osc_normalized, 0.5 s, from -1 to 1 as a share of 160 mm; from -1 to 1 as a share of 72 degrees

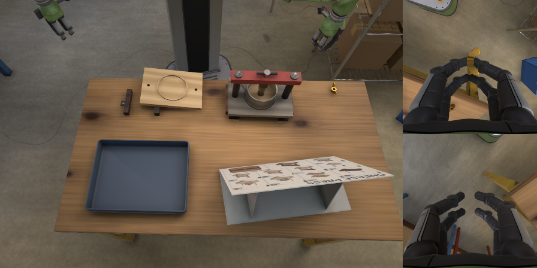R 105 -586 941, 1 0 -100, 86 52 1, 17, tips 18 -17 147, 18 17 147, -18 17 147, -18 -17 147. L 374 441 870, -1 -1 -100, -24 97 0, 3, tips 18 10 146, 18 -9 147, -18 -6 146, -18 5 146. Base. Camera 1070 -230 1790, -41 8 -91, 23 97 -2

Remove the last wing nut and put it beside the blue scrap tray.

[-0.004, 0.000, 0.214, 0.000, 0.000, 0.000, 0.73, 0.000, 0.000, 0.000, 0.000, 0.000, 0.000, 0.000, 0.000, 0.000, 0.000, 0.000, 0.000, 0.002, 0.002, 0.214, 0.000, 0.000, 0.000, 1.00, 0.000, 0.000, 0.000, 0.000, 0.000, 0.000, 0.000, 0.000, 0.000, 0.000, 0.000, 0.000, 0.000, 0.000, 0.000]
